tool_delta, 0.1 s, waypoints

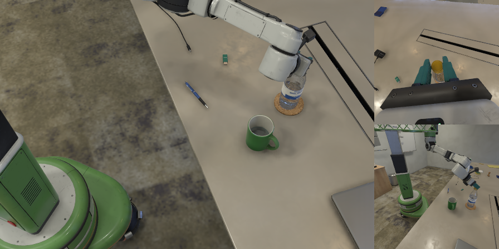R 328 999 864, 49 61 61, 78 0 -63, 31. Camera 1233, -1 84 54, 100 1 0

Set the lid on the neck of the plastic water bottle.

R496500504489498509469
